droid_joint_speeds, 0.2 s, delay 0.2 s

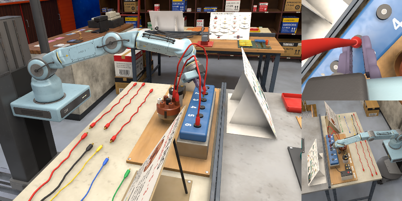R joints -10 68 -15 34 -38 59 43, 871 -3 162, 52 -44 -73, -64 -77 0, 14. Torso joints 437. Base. Camera 943 -998 575, -27 86 -43, 96 29 -3

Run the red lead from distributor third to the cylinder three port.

[0.00, 0.04, 0.00, -0.02, 0.00, -0.02, 0.02, 1.00, 0.000, 0.000, 0.000, 0.00]
